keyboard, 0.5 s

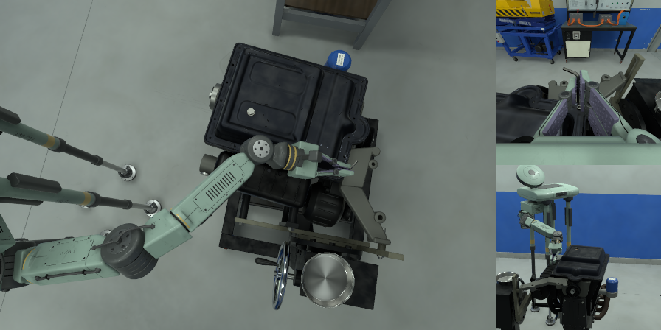R 250 857 134, 94 31 -14, -15 1 -99, 4. Camera 1885, 0 99 17, 100 0 0

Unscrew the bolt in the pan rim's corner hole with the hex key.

> a1 f1 w1 e5 x4
